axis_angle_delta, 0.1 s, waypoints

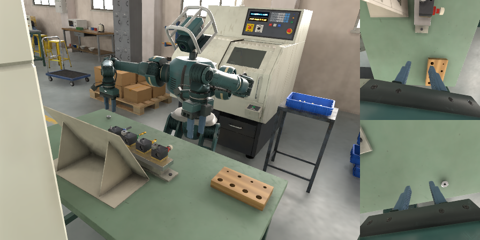R 319 -358 108, 1 1 -100, -19 -98 -1, 47. L 603 253 245, 0 0 -100, -93 36 0, 46. Base. Camera 1327 496 631, -84 -35 -41, -41 91 6

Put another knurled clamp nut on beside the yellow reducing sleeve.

right position: -5.3 -6.7 -3.1; rotation: -0.01 0.00 1.00 25.7
left position: 0.0 0.0 0.0; rotation: -0.48 -0.72 0.50 0.4
base: 0.0 0.0 0.0
